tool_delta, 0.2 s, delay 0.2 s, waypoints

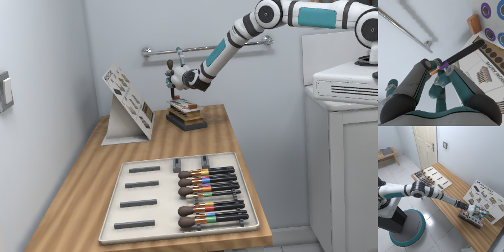R -106 376 2222, -45 5 89, -89 0 -45, 17, tips 0 -10 149, -20 7 94, 10 17 149, -11 16 150, -110 -36 130. Base. Camera 571, -3 26 97, 100 10 0

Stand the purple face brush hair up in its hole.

R506502508500501500486t500507496i500500500m499497497r501495498l499499499 B501500500
